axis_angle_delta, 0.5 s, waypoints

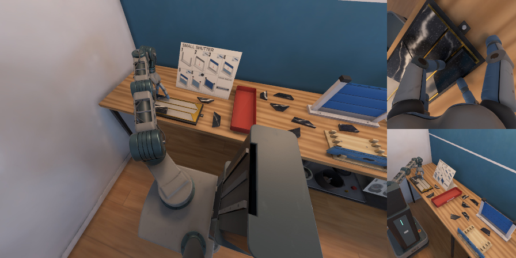R 421 -537 802, 2 17 -99, -3 -98 -17, 45, tips 0 -32 157, 103 0 153, 0 31 158, -103 0 153. Base. Head -74 54. Camera -41 93 1401, 16 -56 -81, -96 -27 0

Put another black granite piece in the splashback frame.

position: 0.1 -0.1 -0.1; rotation: -1.00 0.03 -0.07 0.4; gripper: 5.5; thumb: 0.0 -0.6 0.1; index: 0.0 0.0 0.0; middle: 0.0 0.3 0.0; ring: 0.0 0.0 0.1
base: 0.0 0.0 0.0
